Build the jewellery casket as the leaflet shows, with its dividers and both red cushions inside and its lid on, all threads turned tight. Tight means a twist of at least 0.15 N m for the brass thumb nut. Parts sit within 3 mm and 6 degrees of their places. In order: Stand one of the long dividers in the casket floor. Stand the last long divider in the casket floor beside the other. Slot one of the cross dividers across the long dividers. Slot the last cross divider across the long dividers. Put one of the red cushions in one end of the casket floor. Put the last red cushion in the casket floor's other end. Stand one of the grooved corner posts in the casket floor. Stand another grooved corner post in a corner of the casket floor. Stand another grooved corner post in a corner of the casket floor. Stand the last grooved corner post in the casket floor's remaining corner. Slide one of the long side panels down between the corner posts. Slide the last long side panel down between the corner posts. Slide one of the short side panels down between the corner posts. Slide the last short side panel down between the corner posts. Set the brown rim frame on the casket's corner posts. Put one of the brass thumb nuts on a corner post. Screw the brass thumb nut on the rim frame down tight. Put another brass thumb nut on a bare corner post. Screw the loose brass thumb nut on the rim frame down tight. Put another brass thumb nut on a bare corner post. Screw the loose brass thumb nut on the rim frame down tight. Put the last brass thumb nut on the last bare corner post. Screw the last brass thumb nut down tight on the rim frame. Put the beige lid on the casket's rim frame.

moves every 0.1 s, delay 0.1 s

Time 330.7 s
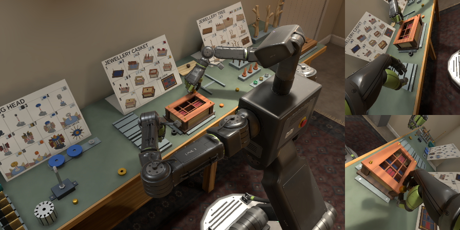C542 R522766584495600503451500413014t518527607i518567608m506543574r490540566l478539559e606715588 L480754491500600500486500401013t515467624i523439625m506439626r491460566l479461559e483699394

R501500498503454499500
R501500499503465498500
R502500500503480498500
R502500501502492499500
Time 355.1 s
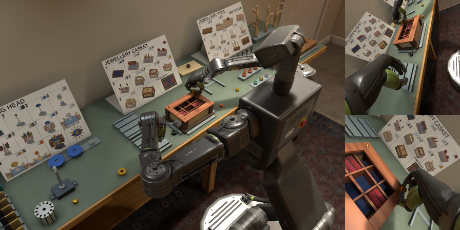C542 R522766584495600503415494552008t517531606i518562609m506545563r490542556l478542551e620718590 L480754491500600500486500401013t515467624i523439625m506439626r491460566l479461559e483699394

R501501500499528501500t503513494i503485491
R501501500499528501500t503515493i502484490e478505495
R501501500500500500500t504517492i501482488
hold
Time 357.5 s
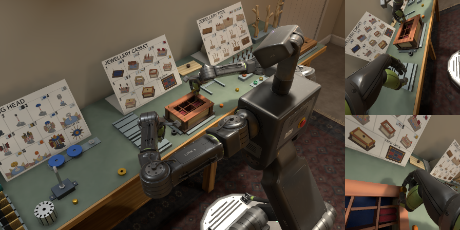C542 R522765584495600503466495594008t516531607i518562609m506545563r490543556l478542551e606724585 L480754491500600500486500401013t515467624i523439625m506439626r491460566l479461559e483699394

hold
hold
R501501500
hold
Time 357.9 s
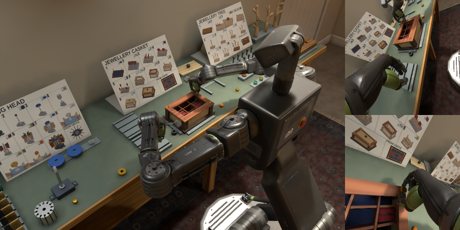C542 R522765584495600503466495594008t516531607i518562609m506545563r490543556l478542551e606724585 L480754491500600500486500401013t515467624i523439625m506439626r491460566l479461559e483699394

hold
R501501500500500500500
Rt504511496i502489494
Rt501502499i501498499
Rt500498500i500502500
Rt500496501i500504500
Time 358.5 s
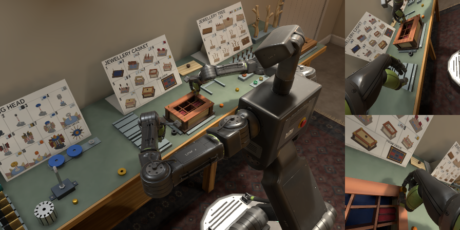C542 R522765584495600503466495594008t516530607i518562609m506545563r490543556l478542551e606724585 L480754491500600500486500401013t515467624i523439625m506439626r491460566l479461559e483699394

Rt499493501i498508499m500500502r500499501l500499501
Rt500493501i499506499m500499506r500500503l500500503
Rt501498499m500498507r500499504l500499504
Rt501501499i500500499m500499507r500498507l501498506
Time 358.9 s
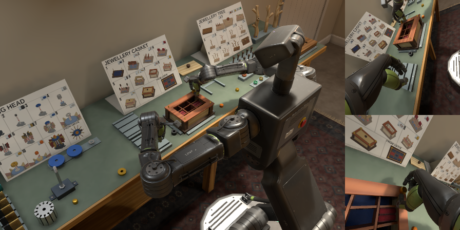C542 R521766584495600503466495594019t516523608i517569608m506544568r490542559l478542554e605724585 L480754491500600500486500401013t515467624i523439625m506439626r491460566l479461559e483699394

Ri500499500m500500505
Rm500500504r500499505l500500502
Rr500500502l500500502
Rr500500502
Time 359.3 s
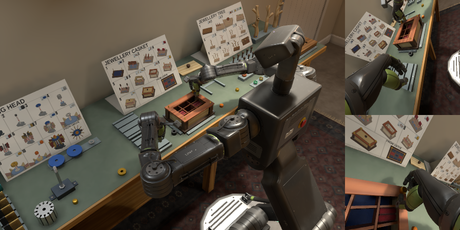C542 R521766584495600503466495594016t517525607i517569608m506543574r490540566l478540559e605724585 L480754491500600500486500401013t515467624i523439625m506439626r491460566l479461559e483699394

Rr500500501
R502496500t500495500i500505500
R502486500500500501500l501499500
R504475501500497501500
R510467503500491500500
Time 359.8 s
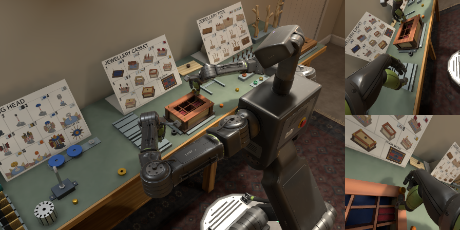C542 R522761584494600503466495594022t517521607i517573608m506543574r490540566l479539559e606722586 L480754491500600500486500401013t515467624i523439625m506439626r491460566l479461559e483699394

R522470508500486499500
R538483517500483499500
R549496522500482499500e566487510
R553501523500482499500
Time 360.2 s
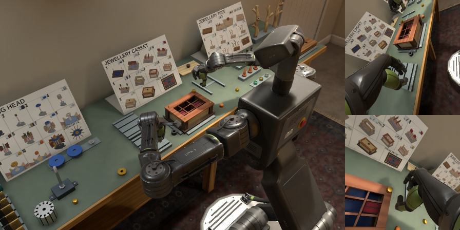C542 R533751589495600502446495584023t517520607i517574608m506543574r490540566l479539559e626716591 L480754491500600500486500401013t515467624i523439625m506439626r491460566l479461559e483699394

R552501522500482499500
R552501522500482499500
R552501523500482499500
R552501523500482499500
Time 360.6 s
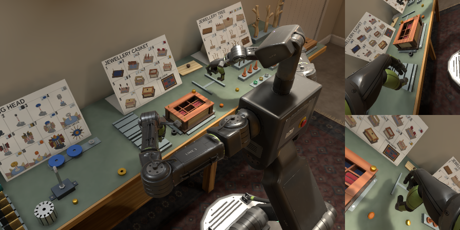C542 R558752601497600501423497564023t517520607i517574608m506543574r490540566l479539559e656710588 L480754491500600500486500401013t515467624i523439625m506439626r491460566l479461559e483699394

R552502523500482499500
R552503523500482499500
R549510521500482499500
R540524517501482499500
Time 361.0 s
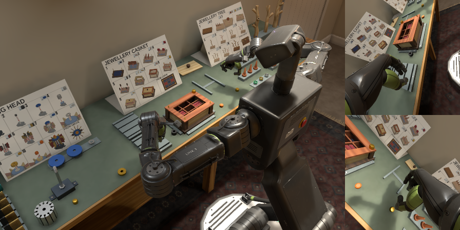C542 R578753609498600500410498544023t517520607i517574608m506543574r490540566l479539559e675703578 L481754491500600500486500401013t515467624i523439625m506439626r491460566l479461559e483699394

R528538512501482499500
R513544507500483499500
R504541502500486499500
R500532500501491499500
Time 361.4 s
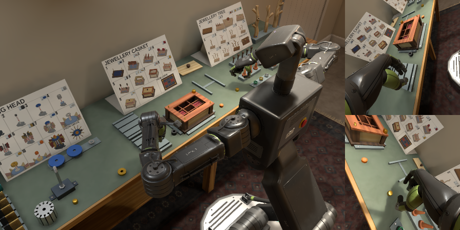C542 R587768614499600500402499520023t517520607i517574608m506543574r490540566l479539559e676705577 L481754491500600500486500401013t515467624i523439625m506439626r491460566l479461559e483699394

R500520499501495499500
R500509499
hold
hold
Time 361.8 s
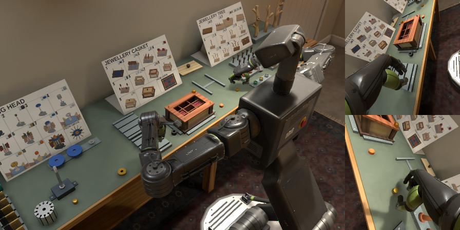C542 R587775614499600500401499514023t517520607i517574608m506543574r490540566l479539559e675707578 L481754491500600500486500401013t515467624i523439625m506439626r491460566l479461559e483699394

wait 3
R500501499
hold
R499501499
hold
R500500499
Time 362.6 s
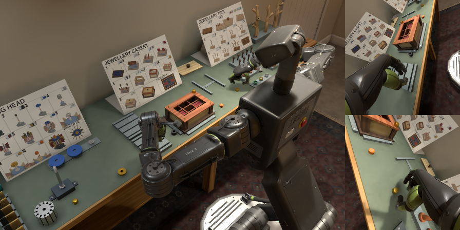C542 R587775614499600500401499514023t517520607i517574608m506543574r490540566l479539559e675707578 L480754491500600500486500401013t515467624i523439625m506439626r491460566l479461559e483699394

hold
hold
R499505499
R498510498
R498514497
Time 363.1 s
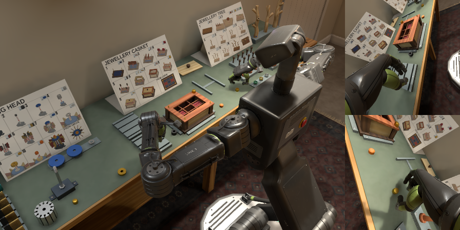C542 R587777613499600500401499514023t517520607i517574608m506543574r490540566l479539559e674708578 L481754491500600500486500401013t515467624i523439625m506439626r491460566l479461559e483699394

R498517498
R498518498500500499500e495503503
R499516499e494501504
R500512500500500500500e497501502
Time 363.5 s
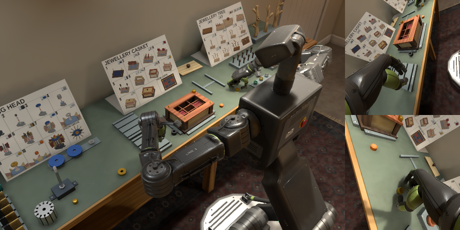C542 R586784613500600500401500514023t517520607i517574608m506543574r490540566l479539559e672709579 L481754491500600500486500401013t515467624i523439625m506439626r491460566l479461559e483699394

R501510499
R501506499
hold
hold
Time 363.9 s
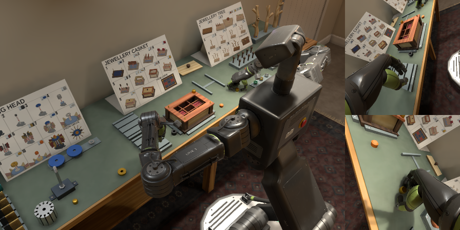C542 R586786613500600500401500514023t517520607i517574608m506543574r490540566l479539559e671710580 L481754491500600500486500401013t515467624i523439625m506439626r491460566l479461559e483699394

Rt500504500i500496500
Rt501513500i501488500
Ri501488500
Rt501509499i501494499
Rt500499499
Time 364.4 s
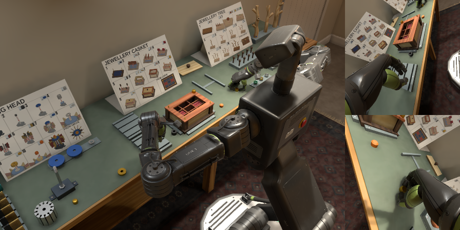C542 R586786613500600500401500514008t518531607i518564608m506543574r490540566l479539559e672710580 L480754491500600500486500401013t515467624i523439625m506439626r491460566l479461559e483699394

Rt499495498i500497497m500500499r500500499l500500499
Rt500498498i501494497m500500497r500500497l500500497
Rt500502498i501494498l501500497
R500500499t501505498i501494499m500500497r500500497l501501497
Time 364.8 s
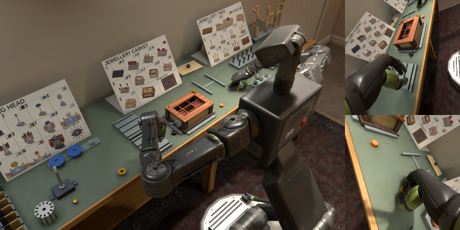C542 R586786613500600500401500514009t517528605i518561606m507543571r490540564l479539557e672710580 L480754491500600500486500401013t515467624i523439625m506439626r491460566l479461559e483699394

R500492499t500507498i501493498m500500497r500500497l501501498
R500481500i501492497m500500497l500500498
R500469500t500506498i502490496m500500497r500500497l500500498
R500459499i502490496m500500497l500500498
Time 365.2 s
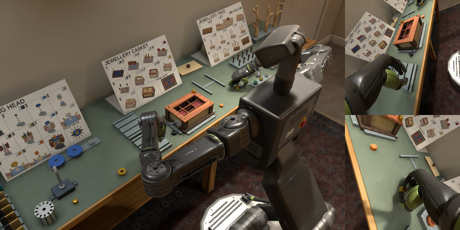C542 R586779613500600500401500514007t518530606i518562608m507543568r490540561l479539554e673708579 L480754491500600500486500401013t515467624i523439625m506439626r491460566l479461559e483699394

R500454498500497500500t500505498m500500497r500501497l500501498
R499453498499494500500t499504498i501491496m500500497l500501498
R495458493499489500500t499503498i501492496m500501498r500501498
R489465487499484500500m500501498r500501498l500501499
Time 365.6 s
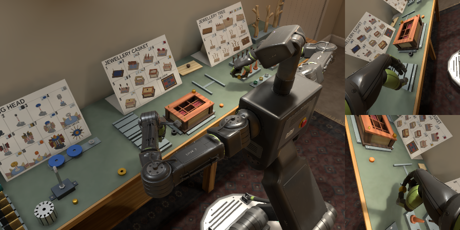C542 R585759612500600500400500505007t518530607i518561609m507543564r490541558l478541552e675704578 L481754491500600500486500401013t515467624i523439625m506439626r491460566l479461559e483699394

R482476480500481500500t499502498i501493496l500501499
R477487475500481500500m500501499r500501499
R475495471499482500500t499501499i501494497r499502499
R474499470499482500500
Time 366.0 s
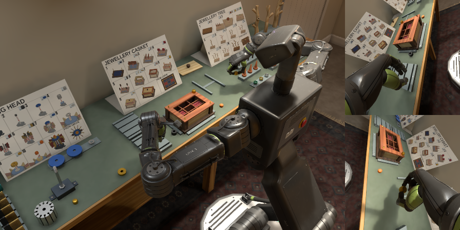C542 R575752600500600499403500474008t518530607i518561609m507545563r490543556l478542551e668706582 L480754491500600500486500401013t515467624i523439625m506439626r491460566l479461559e483699394

R474500469500481500500i501493497r500501500e474505513
R474501469500481500500e474505512
R474501470500482500500e473506511
R474501470499482500500e469507511
